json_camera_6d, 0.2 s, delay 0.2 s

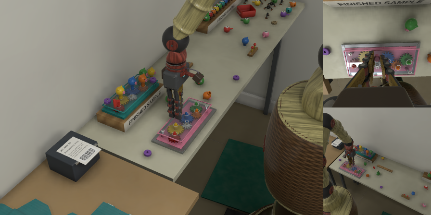R 53 13 1377, 4 79 61, 50 -55 67, 16. Base. Camera 931, -2 -78 -62
{"arm": {"position": [0.053, 0.013, 1.377], "rotation": [-0.864, -0.281, 0.418, 0.502, -0.547, 0.670], "gripper": 0.016}, "base": [0.000, 0.000, 0.000]}

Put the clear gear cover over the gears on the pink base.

{"arm": {"position": [0.053, 0.019, 1.382], "rotation": [-0.864, -0.281, 0.418, 0.502, -0.547, 0.670], "gripper": 0.009}, "base": [0.000, 0.000, 0.000]}
